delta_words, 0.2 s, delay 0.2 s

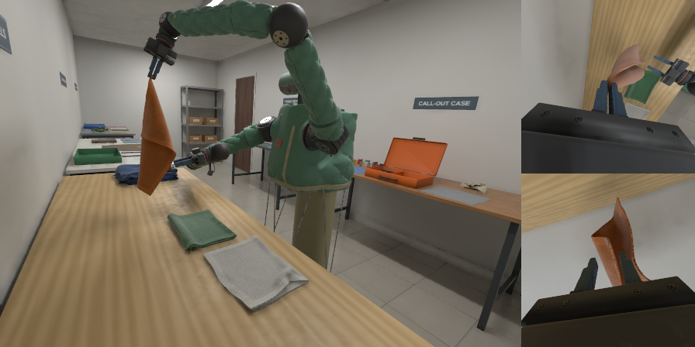R -365 236 1078, -88 24 -41, 43 0 -90, 39. L -430 -124 1013, -31 93 -20, 78 37 51, 5. Base. Camera 1264, 1 24 97, 100 -6 0

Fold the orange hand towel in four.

R left 33 down 10 near 18 cw 1 tipleft 1 close 3 L right 0 tipaway 0 close 5 B500500500
